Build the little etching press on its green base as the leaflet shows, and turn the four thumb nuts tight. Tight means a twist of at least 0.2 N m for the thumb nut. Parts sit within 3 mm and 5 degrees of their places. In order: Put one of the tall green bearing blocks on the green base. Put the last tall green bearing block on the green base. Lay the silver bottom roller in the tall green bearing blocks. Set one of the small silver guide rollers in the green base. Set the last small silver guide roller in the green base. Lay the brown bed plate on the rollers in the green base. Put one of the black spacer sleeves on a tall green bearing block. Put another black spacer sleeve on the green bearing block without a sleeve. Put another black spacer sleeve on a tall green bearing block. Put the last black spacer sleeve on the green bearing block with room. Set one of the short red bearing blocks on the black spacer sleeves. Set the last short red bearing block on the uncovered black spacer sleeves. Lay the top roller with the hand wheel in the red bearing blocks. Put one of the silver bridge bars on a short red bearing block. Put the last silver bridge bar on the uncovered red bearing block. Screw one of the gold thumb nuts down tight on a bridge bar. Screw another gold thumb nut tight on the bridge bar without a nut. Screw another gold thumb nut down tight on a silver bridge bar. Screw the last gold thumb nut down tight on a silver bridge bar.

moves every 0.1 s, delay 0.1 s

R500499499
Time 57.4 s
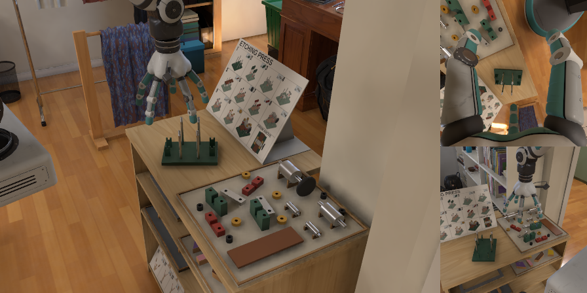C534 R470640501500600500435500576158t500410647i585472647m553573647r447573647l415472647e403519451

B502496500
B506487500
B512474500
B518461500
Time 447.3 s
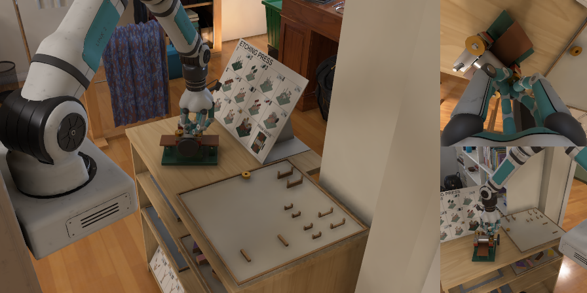C534 R483685543500600500492500400022t500483645i502511633m485514636r480496639l488484643e454549478

Rt500495500i509496504m505505502r498506502l492502501
Rt500492501i518489510m511507506r499512505l491502503
Rt500491501i525486513m516506508r502516506l491502503
Rt500496501i529484515m516506507r502514505l493506502
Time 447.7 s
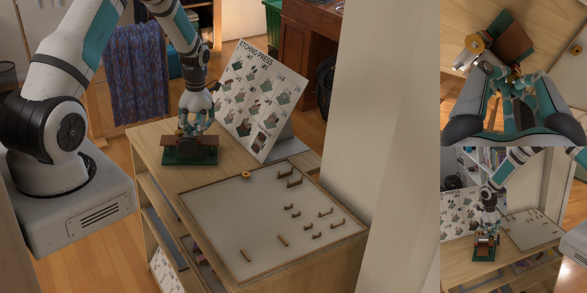C534 R482685543500600500493500400027t500477645i507507634m492518639r480504641l480486645e454549478

Ri530483515m520503506r503511504
Rt500501501i531481515m512501503r503507502l498505501
R501499500i534479515m508499502r503505502l499502501
R502493500i535477515
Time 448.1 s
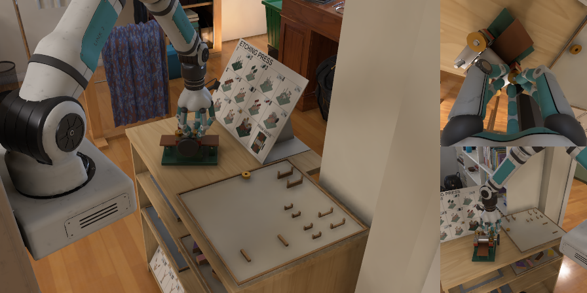C534 R482684543500600500493500400033t500474646i514501639m512521646r484518646l475492646e454548478

R505488499500497500500i534476512
R509484496500492500500i517486505m501499500r500501500l501500500
R513484491500482500500i488506497
R516491487500469500500i480513495
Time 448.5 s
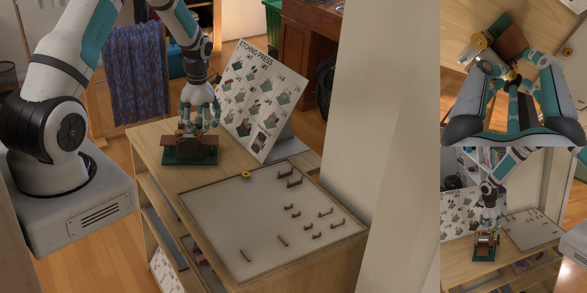C534 R485679542500600500501500400034t500474647i545479652m514520647r485520647l475492647e454546475

R519498487500460500500t500501500i482511495l501500500
R521502487500454500500
R521504486500451500500
R521506486500451500500
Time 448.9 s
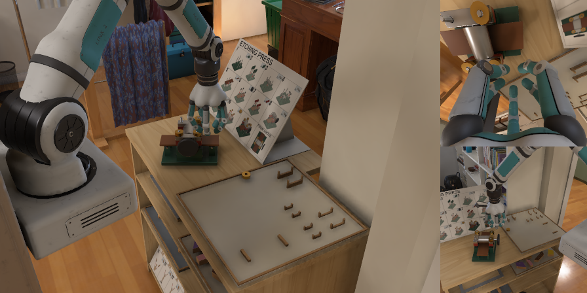C534 R493679537500600500558500419034t500475647i525491647m514520647r485520647l476492647e457545473

R520506486500451500500i499501500
R520506486500451500500
R520507486500451500500
R520508487500450500500
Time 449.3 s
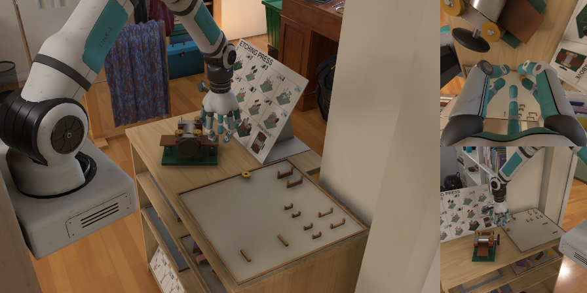C534 R503682531500600500599500486034t500475647i524492647m514520647r485520647l476492647e463547471

R520508487500450500500
R520507487500451500500
R519508486500451500500
R518510487500451500500
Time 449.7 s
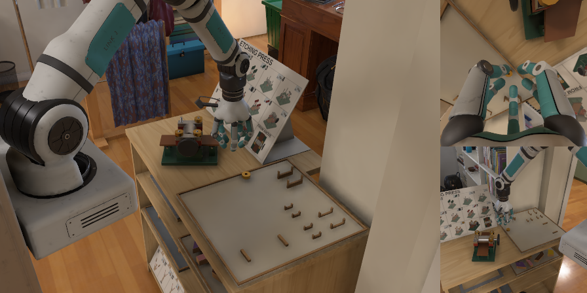C534 R511686526500600500583501556034t500475647i524492647m514520647r485520647l476492647e469549470

R518512488500452500500
R517514488500458500500
R515518489501466500500
R510520492501480500500
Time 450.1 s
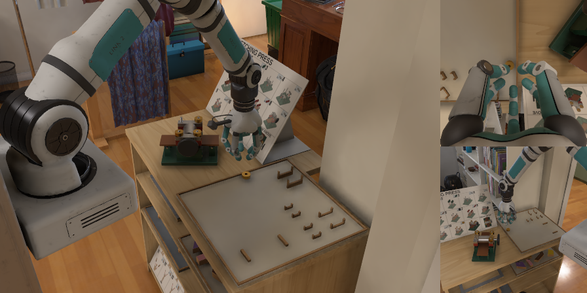C534 R518691522499600499540501592034t500475647i524492647m514520647r485520647l476492647e473552469

R504521496500492499500
R501514499
hold
hold
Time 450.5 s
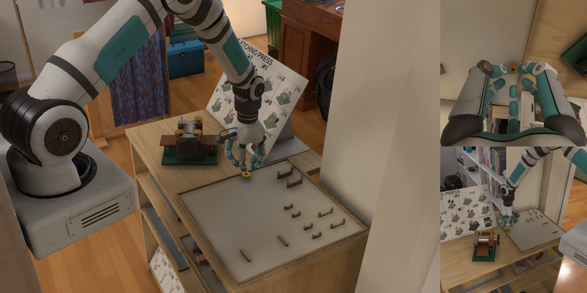C534 R520699521500600500528500596034t500475647i524492647m514520647r485520647l476492647e476558471

hold
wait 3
R500503498
R500508498
R500515498500499500500
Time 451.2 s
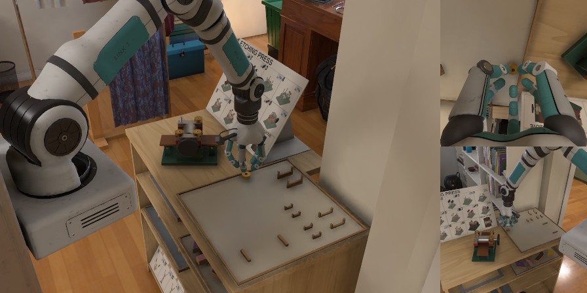C534 R520701520500600500529500596034t500475647i524492647m514520647r485520647l476492647e477559472

R500519499
R500518499
R500513499501500500500
R500507498
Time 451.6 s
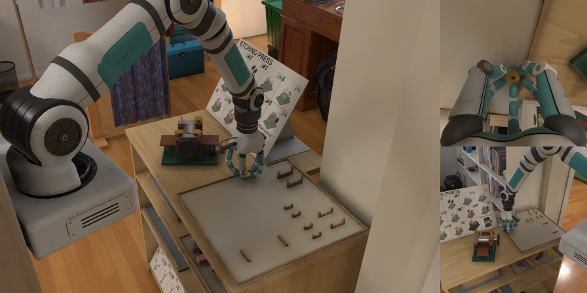C534 R520707520500600499528500596034t500475647i524492647m514520647r485520647l476492647e478563473

hold
hold
Rm501501500
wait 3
Rt500504500i496501500m499499501r503497500l504501500
Rt500505500i495502500m498497501r503496500l505501500
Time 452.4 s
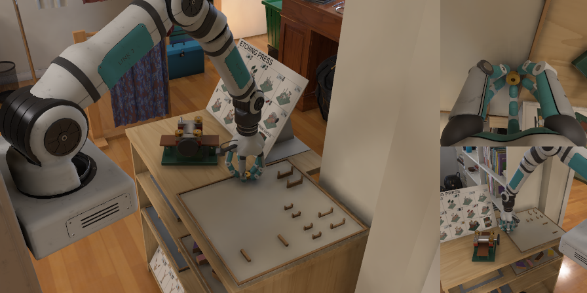C534 R520708520500600500528500596034t500475647i524492647m515520646r485520647l476492647e479565474

Rt500505500i494502500r503496500l505501500
Rt500505500i494502500m497496500r503495500l505502500
Rt500505500i494502500m496496500r503495500l505502500
Rt500500499i494502499m496495499r501499499l506502499
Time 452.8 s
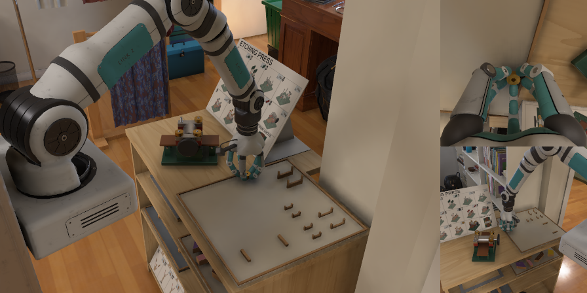C534 R520708521500600501528499596027t500480647i518494647m514519647r488517647l481494647e479564473

Ri499500499m496495499l501500499
Rm496494499
Rt500505498i493502496m496496497r504494497l507502496
Rt500510496i485505493m492490494r508488494l514505493
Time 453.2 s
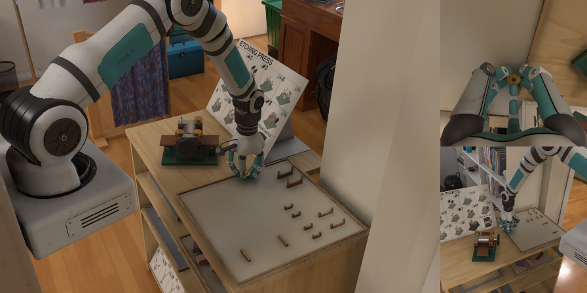C534 R520708521500600501528499596025t500480646i518494648m512516647r488517647l481494647e479564473

Rt500514494i479507489m488485489r512483490l520507489
Rt500514494i479507488m488484489r512483489l520507489
R500498497
R500491498m489485490
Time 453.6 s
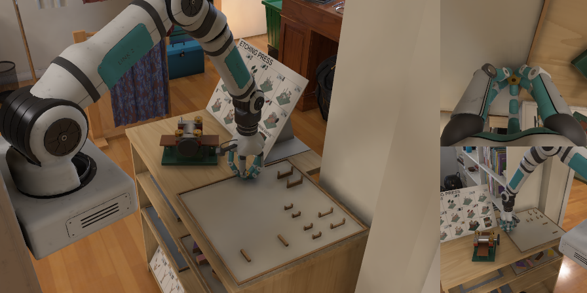C534 R520708520500600501528499596021t500483646i516495647m511516647r489516647l483494647e479564473

R497482501500497500500t500513493
R492473505500492500500m489484489
R485470510500481500500
R480471516500467500500
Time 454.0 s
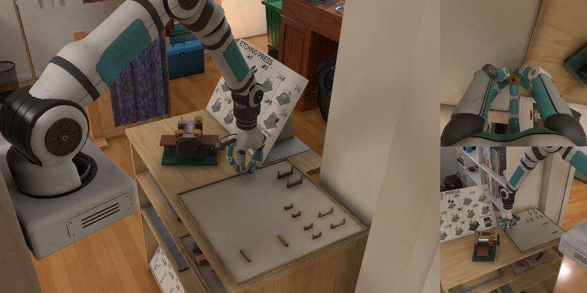C534 R518700522500600500519500598021t500483647i516495647m511516647r489516647l483494647e475558472

R476475519499458500500
R475477521500453500500
R474479521500452500500
R474480521500452500500
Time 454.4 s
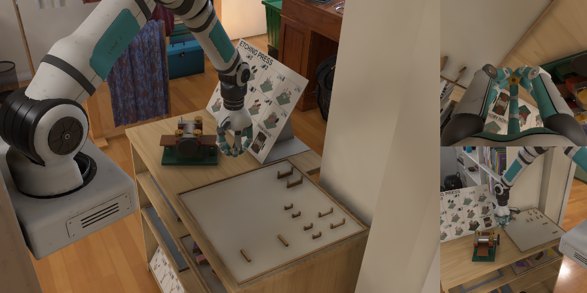C534 R508690531500600500458500591021t500483647i516495647m511516647r489516647l483494647e467552474

R473480521500452500500i480506488l519508489
R473480521500452500500
R473480521500452501500
R474480522500451501500
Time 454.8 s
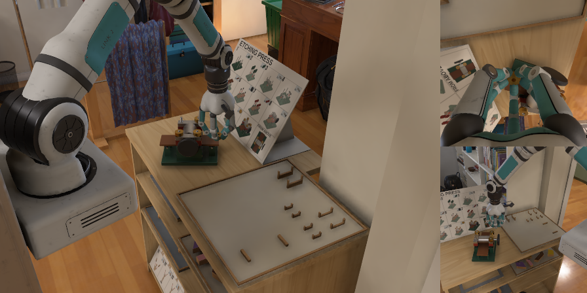C534 R496682540501600500409501541021t500483647i516495647m512516647r489516647l483495647e459549475

R474480521500451500500
R473481520500452500500
R473480521500452500500
R473480521500452501500
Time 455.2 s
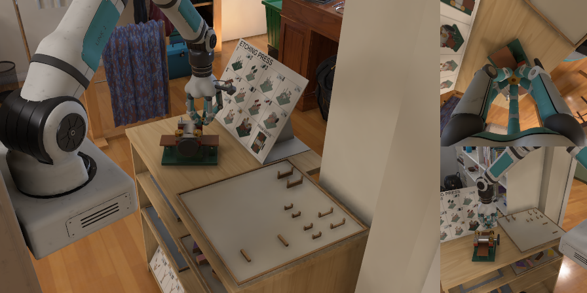C534 R486675549501600500402501479021t500483647i516495647m512515647r489516647l483495647e454547477

R474482521501454501500t500513492m489485490r511482488l519508488
R474485521501458500500
R476489519500468500500
R479496516500480500500
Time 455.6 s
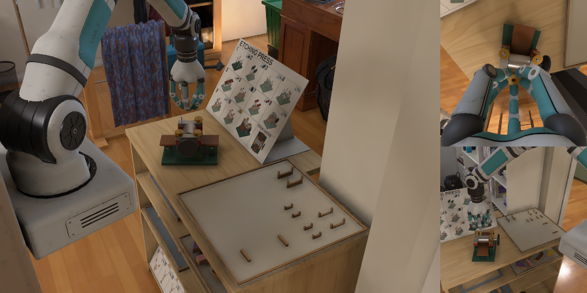C534 R473667560501600500441500419021t500483646i516495647m512516647r489516647l483495647e446547479

R485507511500490501500
R493519505
R498525500500499500500
R500523499
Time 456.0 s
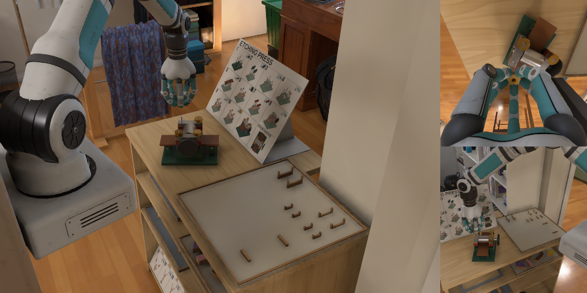C534 R468671564500600499453499412021t500483646i516495647m512516647r489516647l483495647e445551483

R499516499501500500500
R499507498
R500500498
hold
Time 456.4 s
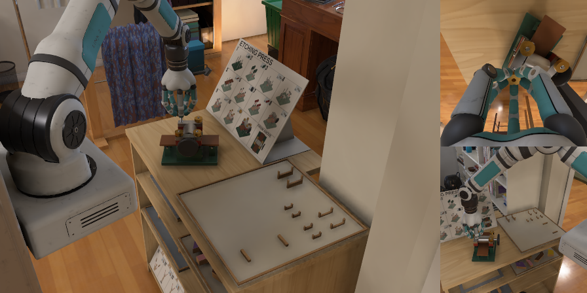C534 R468679564500600500453500412021t500483646i516495647m512516647r489516647l483495647e446554485

hold
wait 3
R500499499
R500500499
R500502499
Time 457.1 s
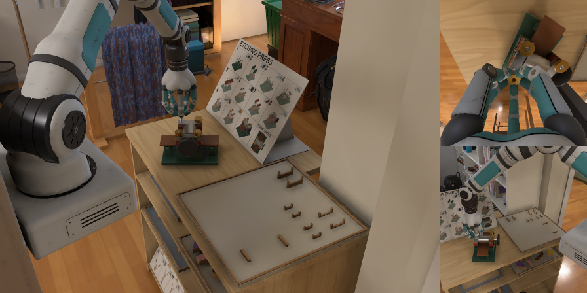C534 R468679564500600500453500412021t500483646i516495647m512516647r489516647l483495647e446554485

R500503499
R500504499
R500504498
R500505498
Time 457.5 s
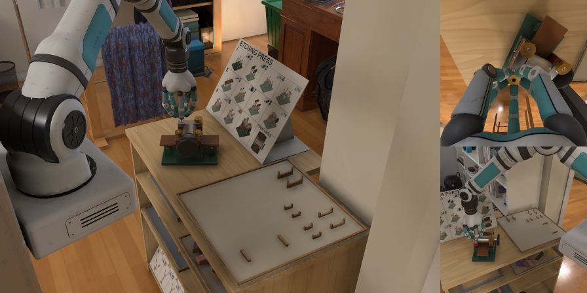C534 R468681564500600500453500412021t500483646i516495647m512516647r489516647l483495647e446556486

R500504498
R500504499
R500504499i480507488m490486491
R499503498
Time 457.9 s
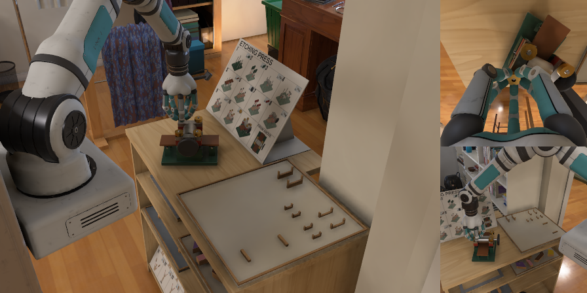C534 R468683564500600500453500412021t500483646i516495647m512516647r489516647l483495647e446557486

hold
hold
hold
R499501498500503500500t500512494i481506489m491488493r510483490l517508490
R499501498500509500500t500511494i482506490m492489493r509484490l516507491
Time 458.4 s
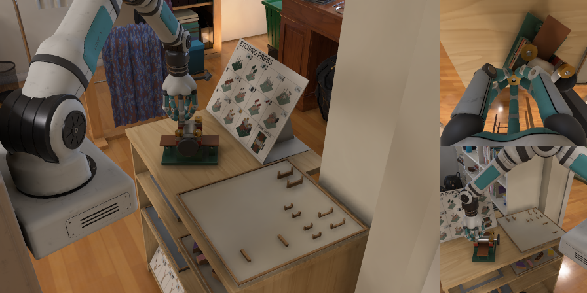C534 R469683564500600500452500413021t500483646i516495647m512516647r490516647l483495647e446557487

R499502498500526500500i483506490l515507491
R499502498500543500500t500510495i484506491m493490494r508485491l514506492
R499502498500551500500
R499502498500553500500i485506491m493491495r507485492
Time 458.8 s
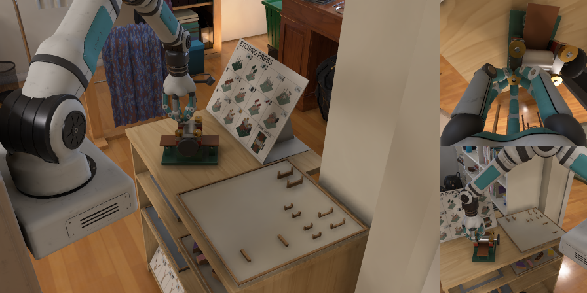C534 R469683564500600500414500449022t500482646i516495648m512515647r490516647l483495647e446557487

R499502499500553500500
R499502499500554500500
R499502499500554500500l513505493
R499502499500553500500
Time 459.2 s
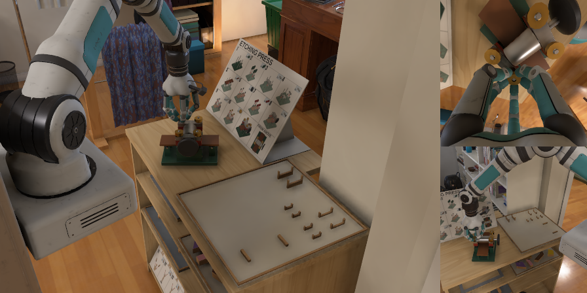C534 R469683564500600500403500525022t500482646i517495647m512516647r490516647l483495647e446557487

R499502499500553500500
R499502499500553500500
R499502499501554500500
R499502500501554500500
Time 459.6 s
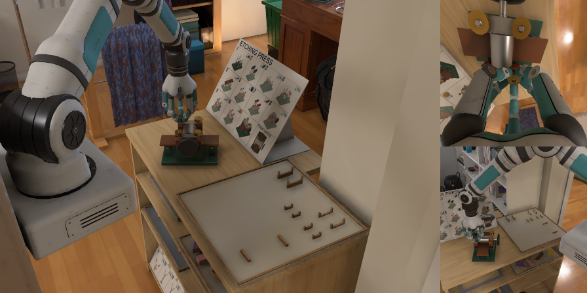C534 R468683564500600499440501580022t500482646i517495647m512516647r490516647l483495647e446557487

R500502500500553500500
R500502500500553500500
R500502500500554500500
R500502500501554500500
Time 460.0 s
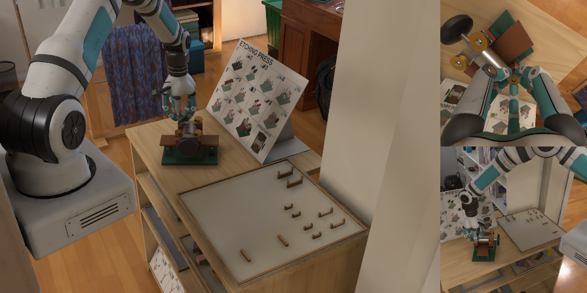C534 R468683564500600499513501599021t500482647i516495647m512515647r489516647l483494647e446557487

R500502500501553500500
R500502499500553500500
R501502499500553500500
R501502499500553500500
